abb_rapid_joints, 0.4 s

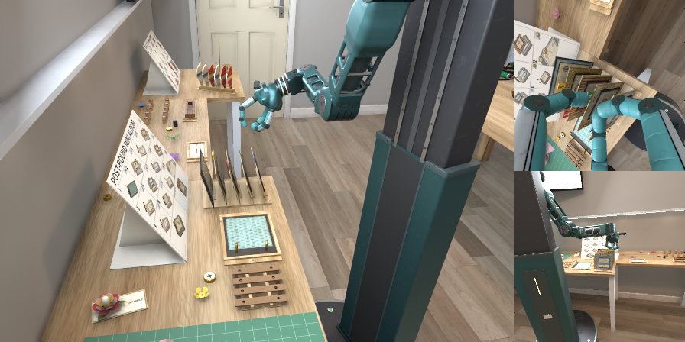R joints 104 22 73 70 -87 103, 146 -455 188, 50 -9 -86, -79 37 -49, 9, tips 0 -25 146, 6 3 135, -6 3 136. Torso joints 806. Base. Camera 607 582 709, -36 -78 -52, -91 42 1
MoveAbsJ [104.4,21.5,72.7,69.7,-87.0,102.7], vmax, fine, tool0;
g_MoveTo 8.9;
Set_thumb [0.0,-24.8,146.0];
Set_index [5.7,3.3,135.5];
Set_middle [-6.0,3.4,135.8];
Set_torso [805.9];
Set_base [0.0,0.0,0.0];

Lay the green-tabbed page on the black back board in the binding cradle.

MoveAbsJ [102.4,20.3,71.4,69.7,-85.2,100.7], vmax, fine, tool0;
g_MoveTo 6.9;
Set_thumb [0.0,-24.7,146.0];
Set_index [-5.1,-2.6,127.1];
Set_middle [4.7,-2.3,127.1];
Set_base [0.1,0.0,0.0];
